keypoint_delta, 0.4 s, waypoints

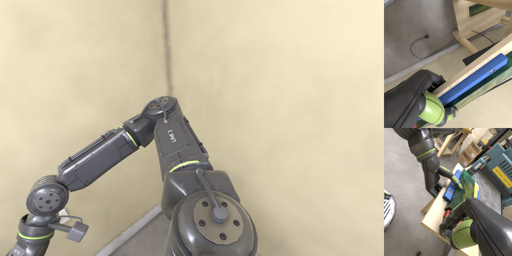R -323 503 160, -1 100 0, -43 -1 -90, 0, tips 13 42 122, 24 48 125, 5 50 126, -10 41 60, -22 40 54. L -378 511 30, -90 -10 43, 10 -99 -3, 30, tips 15 -28 124, 21 -73 126, 4 -73 126, -13 -73 122, -28 -70 109. Base. Head -80 30. Camera 1435, 0 50 86, 100 0 0

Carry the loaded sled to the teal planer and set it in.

R501501500500500500500500500t500499500i500501500m500499500r500500500l501500499 L499499501500510499502480499t499469487i499526493m501515495r500504499l500502500 B505510487
